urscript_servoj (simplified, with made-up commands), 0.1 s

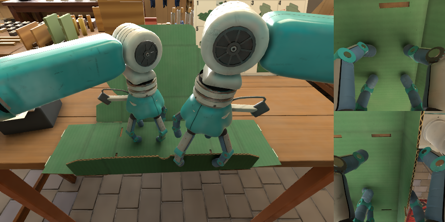R joints 49 25 -66 101 55 -89 -58, 359 -60 58, 0 7 -100, -72 69 5, 81, tips 0 -47 123, 48 0 123, 0 48 123, -46 0 123. L joints 44 9 -50 73 40 -91 -80, 439 45 16, 0 -3 -100, 71 70 -2, 57, tips 0 35 123, 34 0 123, 0 -35 123, -35 0 123. Torso joints 534. Base. Head 0 42. Camera 158 0 335, 75 0 -67, 0 -100 0
right: servoj([0.8504, 0.4324, -1.1591, 1.7628, 0.9584, -1.5539, -1.0147])
right: rq_move(90)
right: set_thumb([0.000, -0.047, 0.123])
right: set_index([0.048, 0.000, 0.123])
right: set_middle([0.000, 0.048, 0.123])
right: set_ring([-0.046, 0.000, 0.123])
left: servoj([0.7633, 0.1520, -0.8664, 1.2689, 0.6930, -1.5957, -1.4024])
left: rq_move(140)
left: set_thumb([0.000, 0.035, 0.123])
left: set_index([0.034, 0.000, 0.123])
left: set_middle([0.000, -0.035, 0.123])
left: set_ring([-0.035, 0.000, 0.123])
set_torso([0.534])
set_base([0.000, 0.000, 0.0000])
set_head([-0.0004, 0.7313])

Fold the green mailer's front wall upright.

right: servoj([0.8670, 0.4175, -1.1507, 1.6815, 0.9678, -1.5249, -1.0622])
right: rq_move(98)
right: set_thumb([0.000, -0.046, 0.123])
right: set_index([0.047, 0.000, 0.123])
right: set_middle([0.000, 0.045, 0.123])
right: set_ring([-0.047, 0.000, 0.123])
left: servoj([0.7456, 0.1543, -0.8689, 1.2576, 0.6899, -1.5640, -1.4086])
left: rq_move(133)
left: set_thumb([0.000, 0.039, 0.124])
left: set_index([0.035, 0.000, 0.125])
left: set_ring([-0.034, 0.000, 0.123])
set_base([0.000, 0.000, 0.0001])
